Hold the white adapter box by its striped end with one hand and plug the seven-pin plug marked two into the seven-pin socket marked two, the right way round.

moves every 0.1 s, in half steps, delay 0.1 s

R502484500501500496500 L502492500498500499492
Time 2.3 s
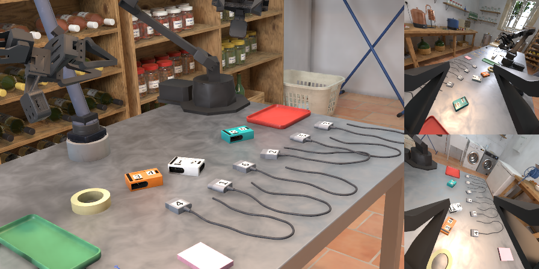C521 R454558479577539550562468429066 L518545578487518402401489511066

R505492505497496497500 L505496495501504496500
R511502514488490494500 L509504486504508493492
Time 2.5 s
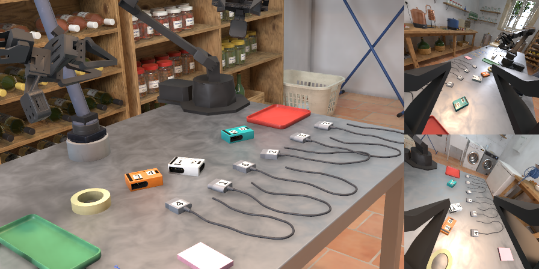C521 R454558479577539550562467429066 L518545578487518402401489511058

R517514529476480493500 L512518471509518488500
R524522540463470490500 L514534454516528482500
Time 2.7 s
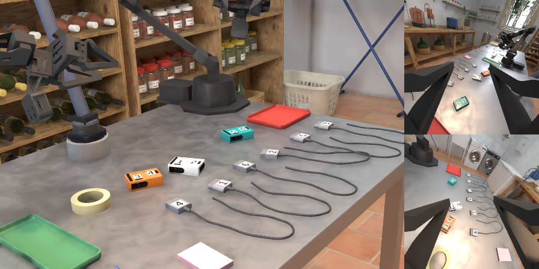C521 R455560481575542551565462435066 L519547576484520403402491515054

R527530553452460487500 L519554432521542477500
R531540563443452485500 L528572409526552471500
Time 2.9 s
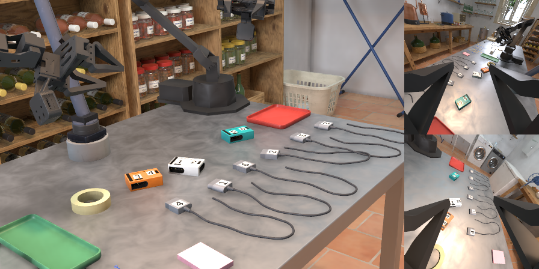C521 R457564484571547552570452447066 L520552572475527407403495524054

R533550570437446484500 L530586392526562469500
R535556572432442483500 L529592386526568469500
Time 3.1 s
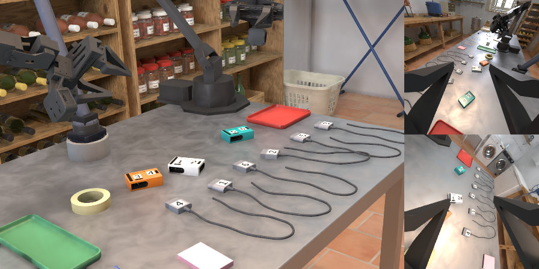C521 R459569489565554553575442467066 L522559564463536414408500540054

R538558573430440483500 L524592383524574470500
R540558573430440483500 L524590383522576470500
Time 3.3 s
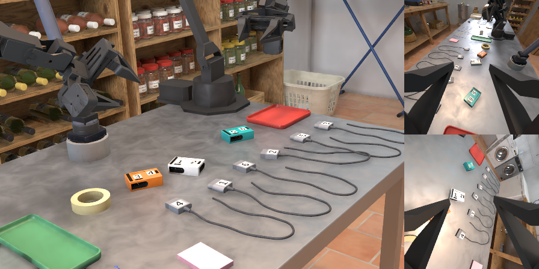C521 R462575494559563551576436492066 L524567555450546426418502557054

R543558570430438482500 L525588387518578471500
R544558566430436482500 L526586391515580470500
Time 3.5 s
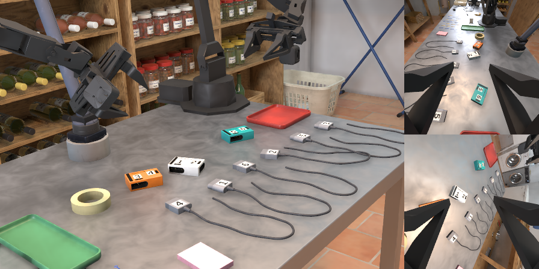C521 R464580498554569549574434510066 L525573548442552438428504570054

R545558561430436482500 L528584399514582470500
R543558554432438481500 L527584405512582471500
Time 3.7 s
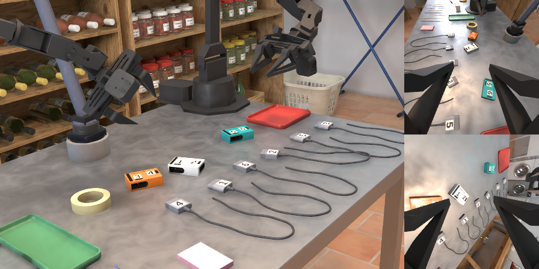C521 R467586503549576543567436537066 L528581540434559454446504584054

R540556548434438483500 L527582416508582471500
R539556542436440482500 L526578426505582470500
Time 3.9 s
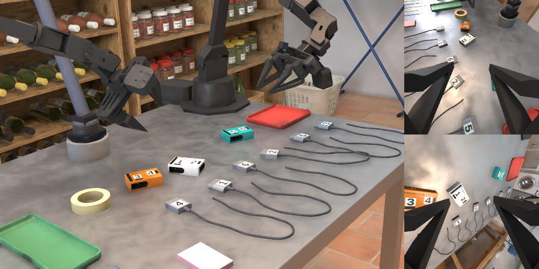C521 R470594507544583534553445565066 L530590532430567477472504596054

R537550534443444483500 L527576438505582470500
R535544527449450485500 L525574451504580472500
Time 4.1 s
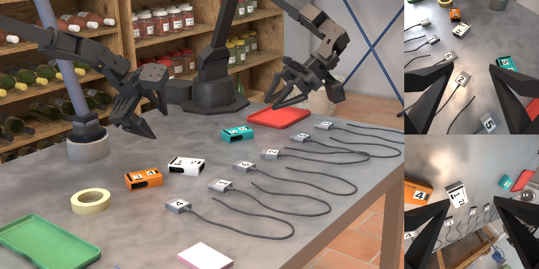C521 R473599510542587525540457581066 L532598527432573494495503600054

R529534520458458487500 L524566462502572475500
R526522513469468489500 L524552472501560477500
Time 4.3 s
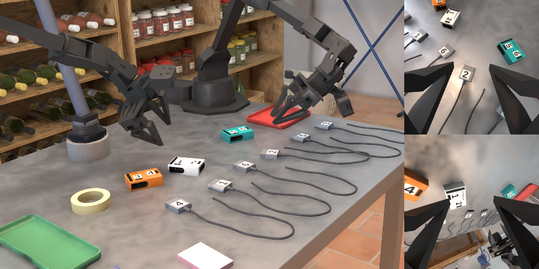C521 R475604511542589519528468590066 L534604524437577509516501599054

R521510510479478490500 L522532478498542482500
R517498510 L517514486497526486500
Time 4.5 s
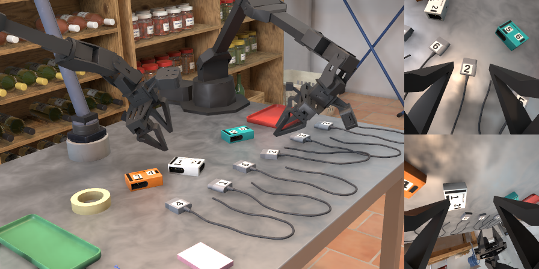C521 R476606510542589515522473594066 L535608523442580517527500596054

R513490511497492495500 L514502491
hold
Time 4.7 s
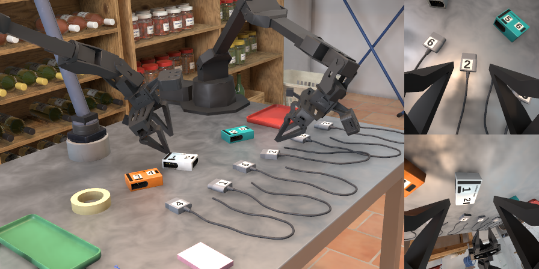C521 R477608510542590513520477595066 L537610522445581521533498594054

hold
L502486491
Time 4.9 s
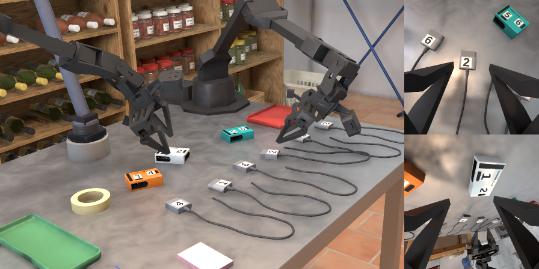C521 R477608510542590513518477596066 L537611522446582521534498594054

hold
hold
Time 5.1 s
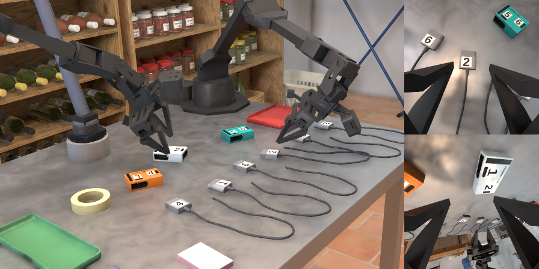C521 R477608510542590513518477596066 L537611522446582521534498594054

R498482519501504506500
R490482529500510516500
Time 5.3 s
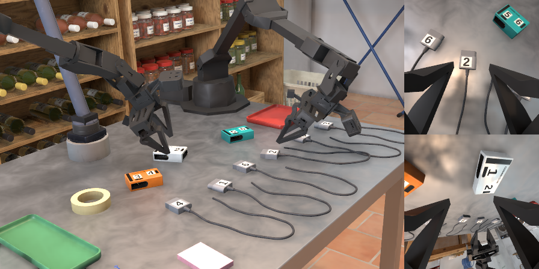C521 R477608510541590513519478596066 L537611522446582521534498594054

R482476545497514531500
R475464561496514546500
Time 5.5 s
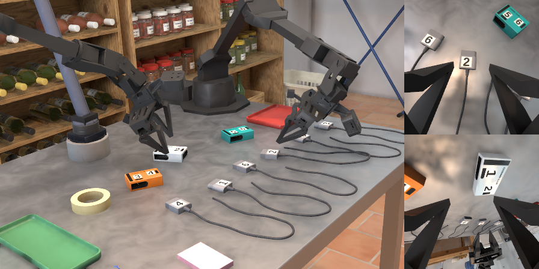C521 R476608512537592510524480595066 L537611522446582521534498594054

R475456568497510558500
R474454566501508566500
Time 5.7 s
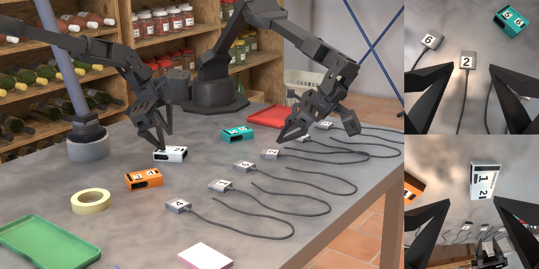C521 R474607516524597507530486594066 L537611522446582521534498594054

R478468554503502565500
R485482541505496558500
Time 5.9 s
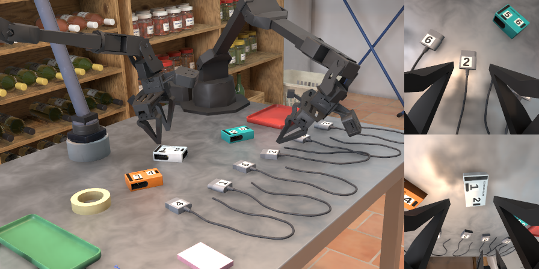C521 R470605522501600506534495594066 L537611522446582521534498594054

R496490528507494539500
R505490519509496521500
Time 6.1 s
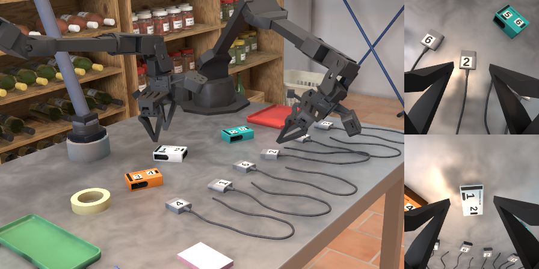C521 R469606524486599506533499594066 L537611522446582521534498594054

R508484515
hold
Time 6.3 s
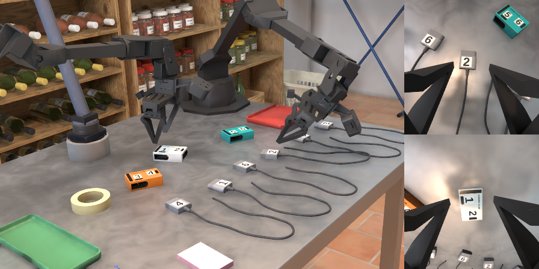C521 R469606525482598507533499594066 L537611522446582521534498594054

hold
hold
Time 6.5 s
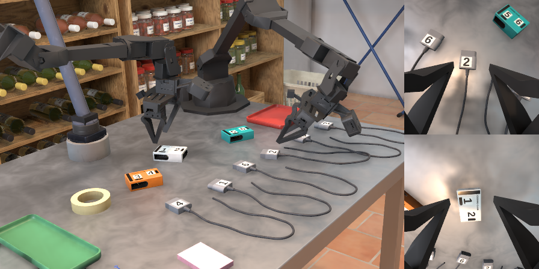C521 R469606526482598507533499594066 L537611522446582521534498594054

R503494505501500496500
R500510508
R498530509499502496500
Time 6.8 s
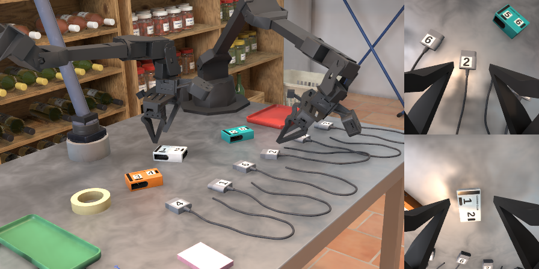C521 R469606526482598507533499594066 L537611522446582521534498594054

R494544508497502497500
R491544506498500499500
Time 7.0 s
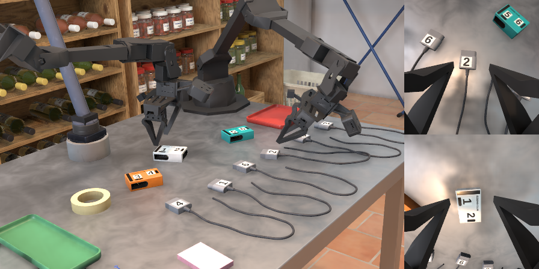C521 R469609526482598507533499594066 L537611522446582521534498594054

R493534504500498498470
R495518503
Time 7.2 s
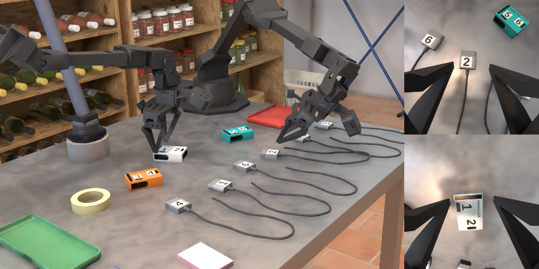C521 R468614526482598505534501594066 L537611522446582521534498594054

R499506504501496498500
hold
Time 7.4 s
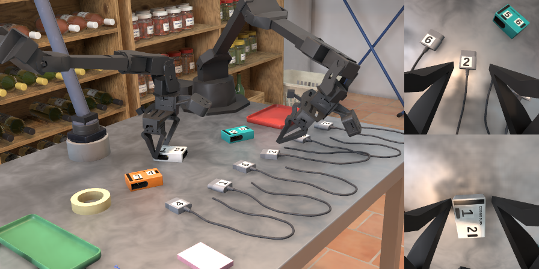C521 R468617526482598505534501594052 L537611522446582521534498594054

hold
hold
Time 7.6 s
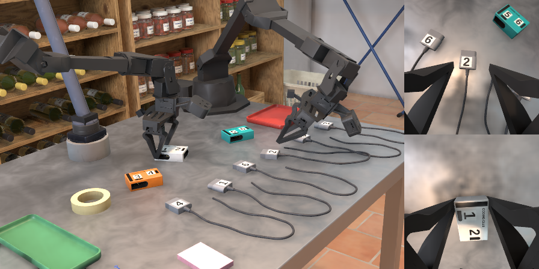C521 R468617526482598505533501594045 L537611522446582521534498594054

R502476501502484500490
R510462498504468499490
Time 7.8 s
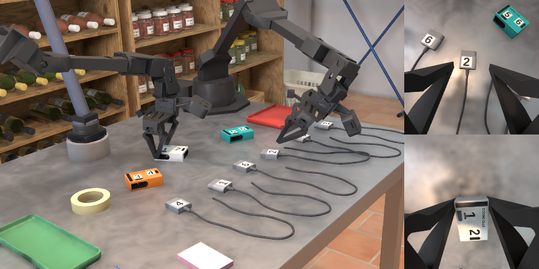C521 R468617526482598505533501594044 L537611522446582521534498594054

R529452485506442499500
R556452475511420495500
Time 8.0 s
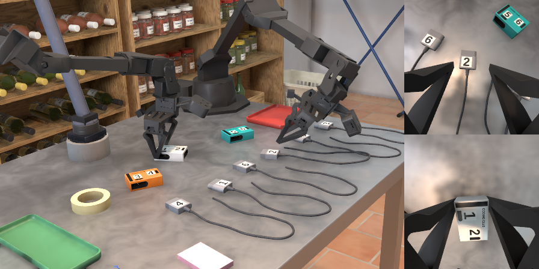C521 R468616525480598503522502597044 L537611522446582521534498594054

R573470469515402494500
R576492472517398492500
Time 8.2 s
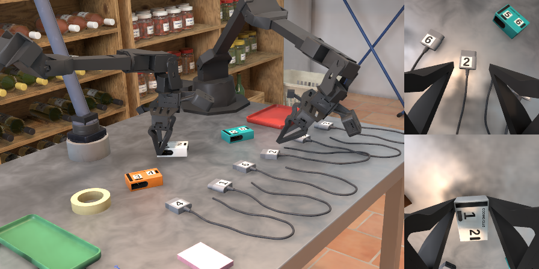C521 R470614524480598501504499600044 L537611522446582521534498594054

R558506486515412492500
R537508502513432493500
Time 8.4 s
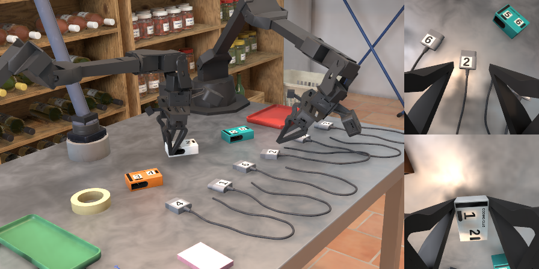C521 R475614521480598499474495596044 L537611522446582521534498594054

R519500510509458494500
hold
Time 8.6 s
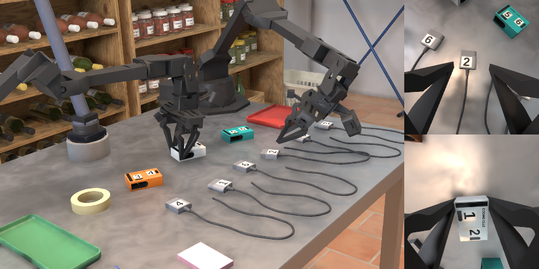C521 R479617521481598498451492587044 L537611522446582521534498594054

hold
hold
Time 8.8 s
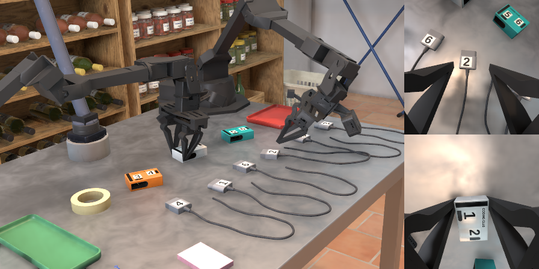C521 R480617521482598498447492584044 L537611522446582521534498594054

R504486507503498495512
hold
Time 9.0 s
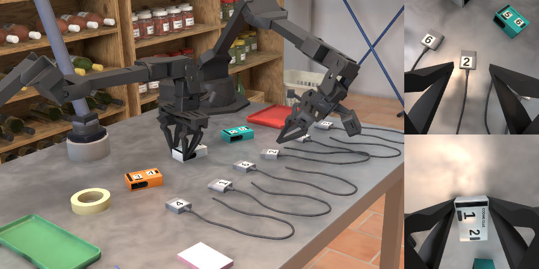C521 R480617521482598498446492584044 L537611522446582521534498594054

hold
hold
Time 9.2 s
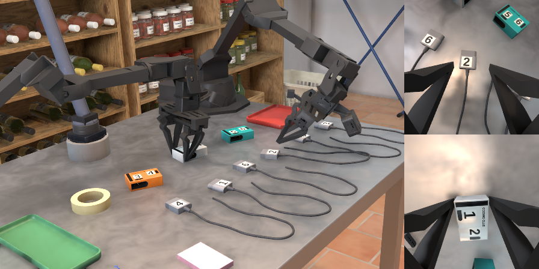C521 R480617521482598498446492584056 L537611522446582521534498594054

R502484508
R504484507503498495500
R505482511504498493500
R502472516507500488500
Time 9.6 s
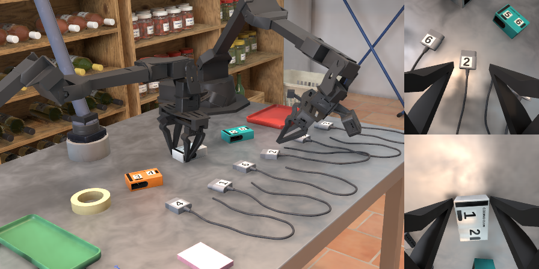C521 R480617521482598498446492584056 L537611522446582521534498594054

R498460519510500483500
R501452520516504472500
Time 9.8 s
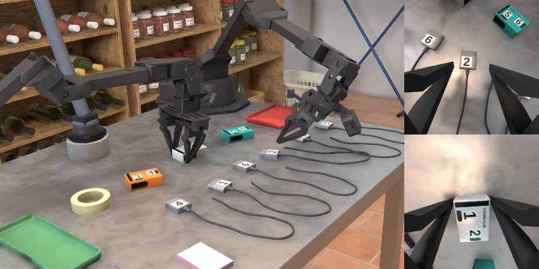C521 R480618521484599499447492584056 L537611522446582521535498594054

R503450520521506460500
R509450514528508446500
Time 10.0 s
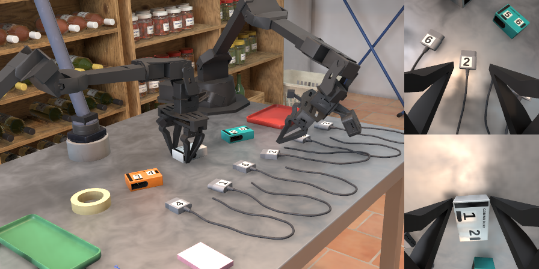C521 R480618522489599502447493585056 L537611522446582521535498594054

R516454507535508438500
R519462502538508436500 L500486490
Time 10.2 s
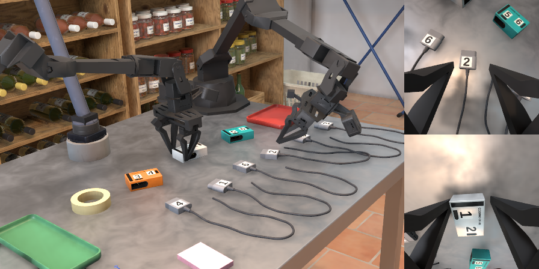C521 R480618522502600508448494585056 L537611522446582521535498594054

R516468500539506438500 L497484488493502496500
R509470502531502450500 L496474484488504493500
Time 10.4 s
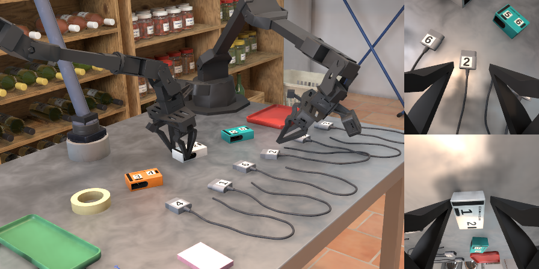C521 R481618522514598515449494586056 L537611522446582521535498594054

R503470503522500464500 L496464482485506487500
L494458485
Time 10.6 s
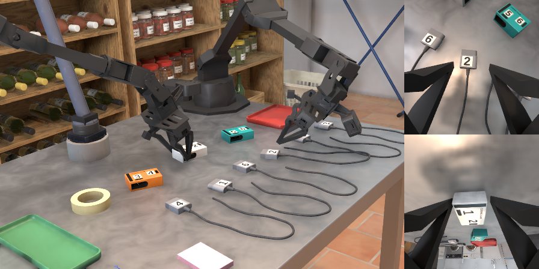C521 R481619521530592524449494586056 L537612521447583521535499594054

R504464507 L495456489488504491500
hold
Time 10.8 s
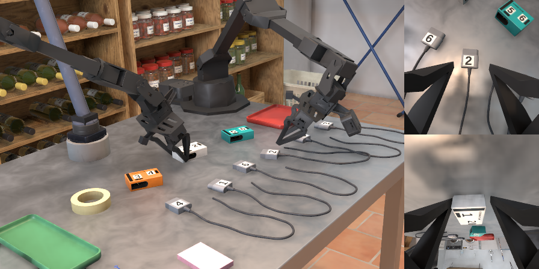C521 R481619521533591526449494586056 L537611521450584520536500593054

L500466492
hold
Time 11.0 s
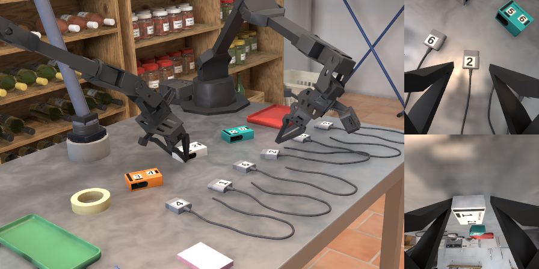C521 R481619520534590526449494586056 L537610521450585519536500593054

L500466492
R506460509506500492480 L500468492
R514460505508500492500 L498476490491502496500
